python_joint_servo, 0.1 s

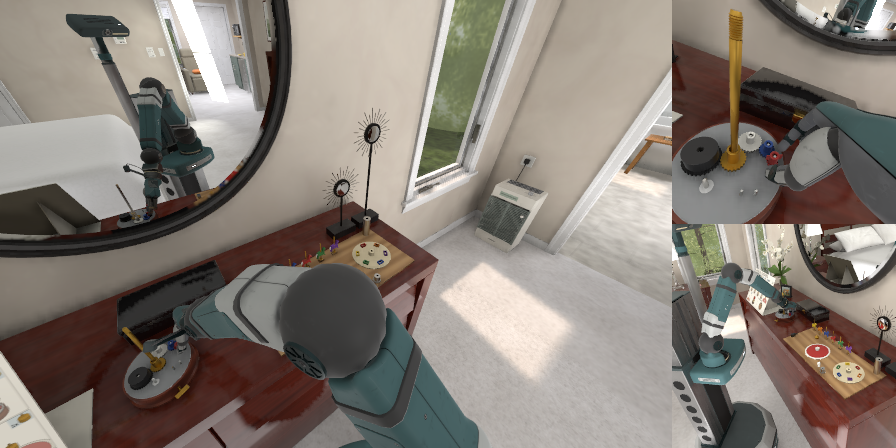R joints -61 30 104 3 38, 342 567 65, -22 36 -91, 85 52 0, 14, tips 15 27 124, 15 67 125, 7 44 70. Torso joints 489. Base. Camera 27 174 675, 80 0 -60, 0 -100 0
arm.servo_j([-1.058, 0.526, 1.813, 0.044, 0.655])
arm.gripper.move(0.014)
arm.move_thumb(0.015, 0.027, 0.124)
arm.move_index(0.015, 0.067, 0.125)
arm.move_middle(0.007, 0.044, 0.070)
torso.move(0.489)
base.move(0.000, 0.000, 0.000)

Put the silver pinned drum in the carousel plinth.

arm.servo_j([-1.015, 0.465, 1.900, -0.008, 0.686])
arm.gripper.move(0.019)
arm.move_thumb(0.015, 0.023, 0.124)
arm.move_index(0.015, 0.071, 0.125)
arm.move_middle(0.007, 0.044, 0.072)
